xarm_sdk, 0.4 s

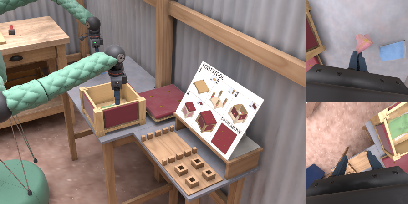R 552 -721 302, -1 0 -100, 35 94 -1, 59. L 727 -29 188, -1 -17 -98, 34 93 -16, 4. Base. Camera 43 -1941 1103, 42 74 -53, 87 -49 1
right.set_servo_cartesian([552.2, -721.4, 302.4, -179.6, -0.5, 159.5])
right.set_gripper_position(454)
left.set_servo_cartesian([727.2, -28.8, 188.1, -170.5, 3.1, 160.6])
left.set_gripper_position(27)
base.move(0.0, 0.0, 0.0)

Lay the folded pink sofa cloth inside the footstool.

right.set_servo_cartesian([552.2, -721.5, 302.3, -179.6, -0.5, 159.5])
left.set_servo_cartesian([723.0, -50.3, 222.2, -173.3, 4.0, 147.8])
left.set_gripper_position(46)
